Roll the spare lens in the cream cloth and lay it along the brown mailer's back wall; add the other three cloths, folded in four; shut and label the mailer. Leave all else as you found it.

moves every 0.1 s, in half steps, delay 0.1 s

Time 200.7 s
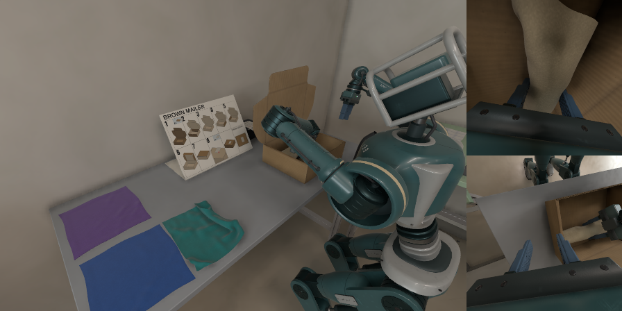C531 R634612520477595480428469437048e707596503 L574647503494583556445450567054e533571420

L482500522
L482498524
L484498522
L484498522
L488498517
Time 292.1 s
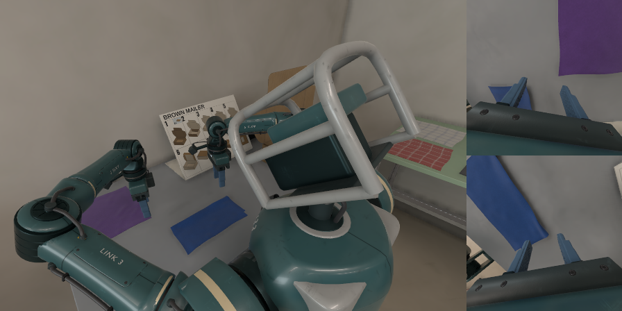C531 R483632424499600497466503594051e558581440 L423634393503600499466502594069e420574319

R500482478504534500500 L463488490502534502500
R502482478502534500503 L461490490500532502506
R498486478502532500500 L465492491500532502500
R494490477502534500500 L469494491500534502504e499498492
R491496475500534500500 L473498493500534502500
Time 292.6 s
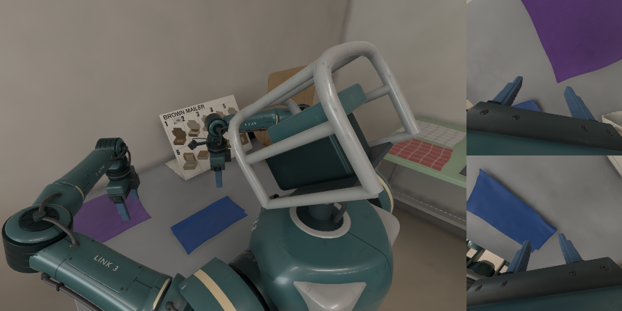C531 R483627418500600500498500600054e556577438 L413631390501600500497500600082e418575315

R489500475500532500500e485486491 L476500496500534500504
R487500475500534498500e481484490 L478502496500534500500
R485498473500534500500e481488490 L478502496500534500504
R487500473500532500500e481490490 L478502496500534500500
R489500475500532500500 L478502496500532500505
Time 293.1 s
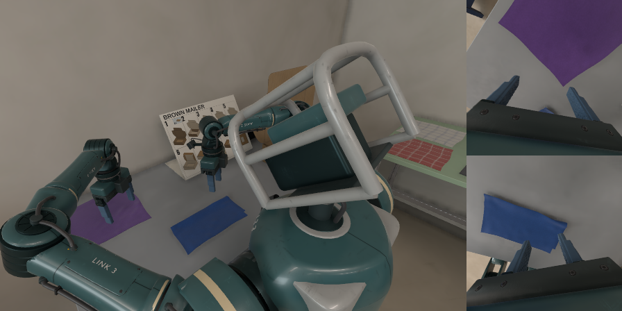C531 R480626411500600500530500595054e552573435 L406631388500600500530500595094e418576314

R487500475500534500500 L476502496502532500500
R487500475500534500500 L478502496502534500504
R485500475500534500500 L476502496500534500500
R487500475500532500500 L478502496500532500503
R490500477500530500500 L479502496500530500500
